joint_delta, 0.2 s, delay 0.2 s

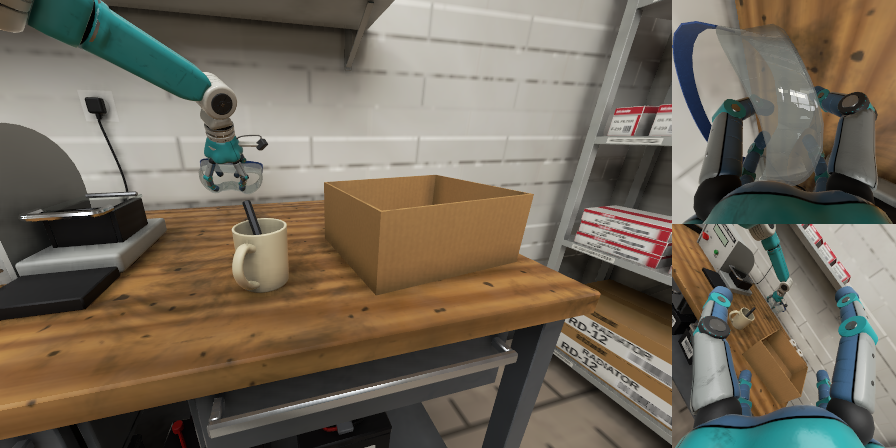R joints 36 35 0 144 85 -63 92, 322 -85 355, 24 97 -7, 97 -24 6, 126, tips 0 -73 123, 72 0 123, 0 72 123, -72 0 123. L joints 91 73 -113 63 89 -50 105, 587 632 117, 35 40 -85, 9 -91 -40, 63, tips 0 43 123, 23 0 120, 0 -33 122, -42 0 123. Torso joints 491. Camera 156 48 227, 81 49 -33, 52 -86 0

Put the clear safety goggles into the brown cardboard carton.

R498500500501499500499500 L582487526543565378348485t500466488i472506485m497527489r543505481 T501
